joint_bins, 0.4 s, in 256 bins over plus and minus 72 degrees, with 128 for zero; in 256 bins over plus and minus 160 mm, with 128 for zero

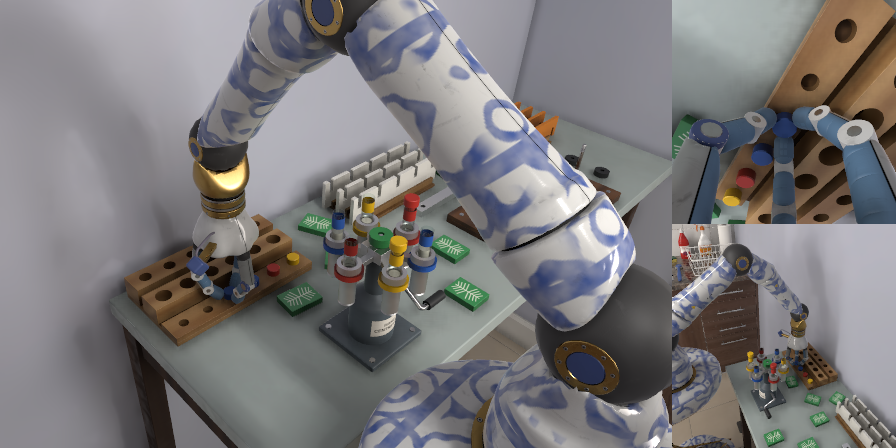R joints -5 47 -5 94 5 38 -2, 562 11 34, 0 -1 -100, 100 -1 0, 18, tips 0 -16 148, 15 9 148, -15 9 147. Torso joints 535. Base. Camera -12 408 653, 55 -60 -58, -71 -70 5

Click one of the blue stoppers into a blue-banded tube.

128 128 128 128 128 128 128 0 128 146 117 108 116 111 148 117 112 128 128 128 128
